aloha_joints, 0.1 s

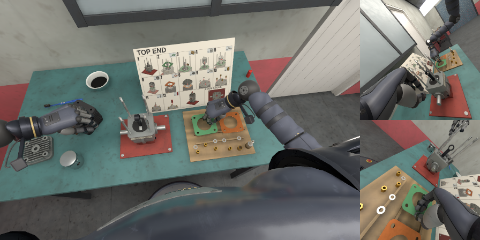R joints 1 34 -12 95 66 -76 -74, 400 -255 41, 2 -5 -100, 15 99 -4, 3, tips 15 38 123, 22 54 124, 6 58 124, -10 42 57, -22 41 51. L joints 25 71 -50 110 129 -39 -79, 419 200 213, 11 -41 -91, -24 87 -42, 0, tips 15 -37 124, 16 -56 125, 6 -44 74, -10 -40 66, -21 -39 60. Torso joints 770. Base. Head -16 63. Camera 111 -17 733, 43 -12 -89, -27 -96 0
[0.439, 1.234, -0.879, 1.913, 2.250, -0.676, -1.383, 0.00, 0.015, -0.037, 0.124, 0.016, -0.056, 0.125, 0.006, -0.044, 0.074, -0.010, -0.040, 0.066, -0.021, -0.039, 0.060, 0.010, 0.602, -0.209, 1.660, 1.158, -1.320, -1.293, 0.04, 0.015, 0.038, 0.123, 0.022, 0.054, 0.124, 0.006, 0.058, 0.124, -0.010, 0.042, 0.057, -0.022, 0.041, 0.051, 0.770, 0.000, 0.000, 0.000, -0.277, 1.102]

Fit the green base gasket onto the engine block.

[0.439, 1.234, -0.879, 1.913, 2.249, -0.676, -1.384, 0.00, 0.015, -0.036, 0.124, 0.016, -0.057, 0.126, 0.006, -0.044, 0.074, -0.010, -0.040, 0.066, -0.021, -0.039, 0.060, 0.010, 0.603, -0.208, 1.662, 1.160, -1.322, -1.291, 0.00, 0.018, 0.058, 0.114, 0.021, 0.046, 0.120, 0.005, 0.049, 0.119, -0.010, 0.042, 0.057, -0.021, 0.041, 0.052, 0.770, 0.000, 0.000, 0.000, -0.278, 1.102]
